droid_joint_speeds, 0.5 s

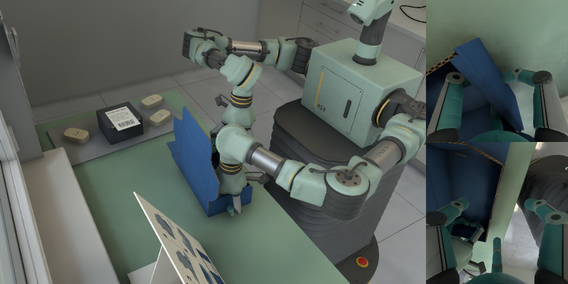R joints 99 26 -82 117 -121 116 76, 417 -64 104, 7 5 -100, -92 39 -5, 107, tips 0 -62 147, 53 31 147, -53 31 147. L joints 90 19 -90 92 -126 110 122, 510 46 8, 0 0 -100, 9 100 0, 11, tips 0 17 132, 9 -7 130, -9 -7 130. Torso joints 180. Base. Camera 955 639 839, -43 -65 -63, -85 52 4

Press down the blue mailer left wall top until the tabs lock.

[0.08, -0.32, -0.09, 0.00, 0.04, -0.22, -0.74, 0.24, 0.000, 0.000, 0.000, 0.000, 0.000, 0.000, 0.000, 0.000, 0.000, 0.00, 0.00, 0.00, 0.00, 0.00, 0.00, 0.00, 1.00, 0.000, 0.000, 0.000, 0.001, 0.002, 0.003, 0.001, 0.002, -0.001, 0.000, 0.000, 0.000, 0.000]
